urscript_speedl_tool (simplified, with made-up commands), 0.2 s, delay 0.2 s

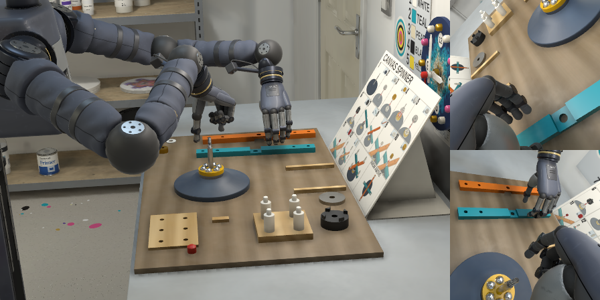R -60 569 1630, -9 99 8, 65 -1 76, 46, tips 15 5 124, 15 88 125, 6 43 74, -10 41 66, -21 40 59. L 90 662 1837, 4 100 0, -2 0 100, 40, tips 15 -19 124, 21 -74 126, 4 -74 125, -12 -75 122, -27 -77 109. Base. Camera 1569, -2 35 94, 100 4 0

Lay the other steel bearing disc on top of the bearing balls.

right: speedl(in_tool([-0.015, 0.001, 0.134, 0.00, 0.00, 0.00]), a=5)
right: rq_move(134)
right: set_thumb([0.000, 0.000, 0.000])
right: set_index([0.000, 0.000, 0.000])
right: set_middle([0.000, 0.000, 0.000])
right: set_ring([0.000, 0.000, 0.000])
right: set_little([0.000, 0.000, 0.000])
left: speedl(in_tool([0.000, 0.000, 0.000, 0.00, 0.00, 0.00]), a=5)
left: rq_move(148)
left: set_thumb([0.000, 0.000, 0.000])
left: set_index([0.000, 0.000, 0.000])
left: set_middle([0.000, 0.000, 0.000])
left: set_ring([0.000, 0.000, 0.000])
left: set_little([0.000, 0.000, 0.000])
set_base([0.000, 0.000, 0.00])
